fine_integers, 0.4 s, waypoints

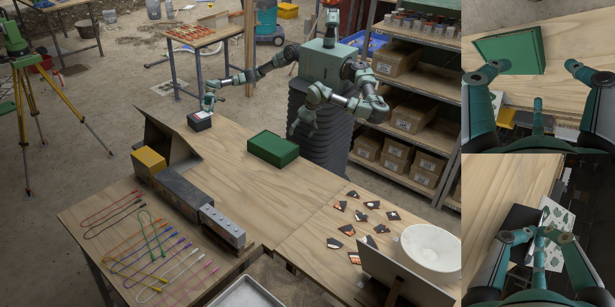R 489 -517 861, 71 66 -26, 40 -7 91, 0, tips 0 -9 147, 5 3 146, -6 6 146. L 459 156 998, 9 -25 -96, -33 91 -26, 96, tips 0 56 147, 48 -29 147, -48 -28 147. Base. Camera 1774 1048 2030, -55 -59 -60, -71 70 -4
48902,-51750,86146,12426,19128,16960,0,0,-931,14652,503,257,14642,-611,596,14643,45870,15627,99793,-5251,30221,-4061,9550,0,5572,14652,4814,-2856,14671,-4807,-2785,14654,0,0,0

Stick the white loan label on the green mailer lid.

49129,-51787,87491,12442,19167,16927,0,0,-96,14237,-539,-351,13961,389,-201,13938,45889,15605,99788,-5250,30221,-4066,9550,0,5617,14650,4803,-2859,14676,-4831,-2809,14653,12,1,1
